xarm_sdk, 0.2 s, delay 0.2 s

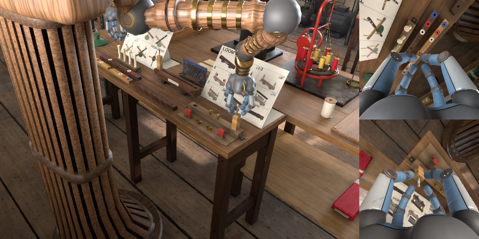R 480 -445 1007, 0 0 -100, 17 99 0, 44, tips 0 -32 179, 31 0 179, 0 32 178, -32 0 179. L 594 448 1093, 0 0 -100, -30 -95 0, 23, tips 0 22 179, 21 0 178, 0 -21 178, -21 0 178. Base. Camera -672 -1019 1821, 64 51 -57, 63 -78 1
right.set_servo_cartesian([480.0, -444.5, 1006.7, -179.9, -0.1, 170.3])
right.set_gripper_position(191)
right.move_thumb(0.0, -31.9, 179.2)
right.move_index(31.3, -0.3, 179.1)
right.move_middle(0.3, 31.6, 178.3)
right.move_ring(-31.7, -0.1, 178.6)
left.set_servo_cartesian([594.0, 448.0, 1092.7, -179.9, 0.0, -17.6])
left.set_gripper_position(102)
left.move_thumb(0.0, 21.7, 178.8)
left.move_index(21.1, 0.1, 178.4)
left.move_middle(0.0, -21.3, 178.4)
left.move_ring(-21.1, 0.1, 178.4)
base.move(0.0, 0.0, 0.0)

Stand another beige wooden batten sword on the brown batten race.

right.set_servo_cartesian([481.6, -444.0, 949.9, -180.4, 0.0, 170.8])
right.set_gripper_position(193)
right.move_thumb(0.0, -32.0, 178.7)
right.move_middle(0.3, 32.0, 178.5)
right.move_ring(-32.0, -0.1, 178.7)
left.set_servo_cartesian([594.5, 447.6, 1092.5, -179.9, 0.0, -17.6])
left.move_thumb(0.0, 21.7, 178.4)
left.move_index(21.5, 0.0, 178.5)
left.move_middle(0.0, -21.7, 178.6)
left.move_ring(-21.5, 0.0, 178.5)
base.move(0.1, 0.0, 0.0)
